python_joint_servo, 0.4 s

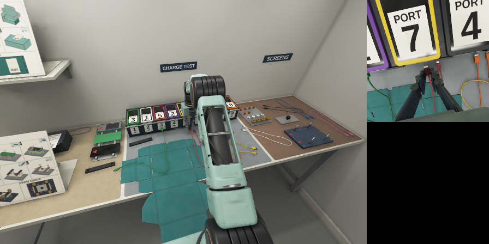R joints 8 59 -1 62 1 59 -13, 666 -95 54, 0 0 -100, 7 -100 0, 15. Torso joints 374. Base. Camera 2 114 699, 73 -19 -65, -25 -97 0
arm.servo_j([0.135, 1.025, -0.025, 1.090, 0.024, 1.024, -0.230])
arm.gripper.move(0.015)
torso.move(0.374)
base.move(0.000, 0.000, 0.000)

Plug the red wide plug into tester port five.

arm.servo_j([0.119, 1.047, -0.039, 1.023, 0.038, 1.069, -0.157])
arm.gripper.move(0.000)
